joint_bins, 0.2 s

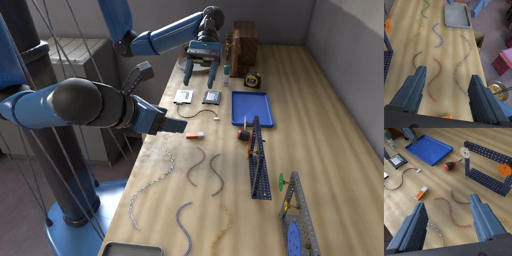R joints 18 -9 124 55 -95 117, 438 -140 223, 41 72 -56, 87 -49 0, 60. L joints 5 3 112 59 -106 109, 444 63 222, 3 -83 -56, -100 -4 0, 60. Torso joints 746. Base. Camera 637 -598 566, -25 76 -60, 95 30 -1

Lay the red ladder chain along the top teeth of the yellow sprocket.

122 125 117 124 140 120 81 122 128 114 122 139 120 81 128 128 128 128
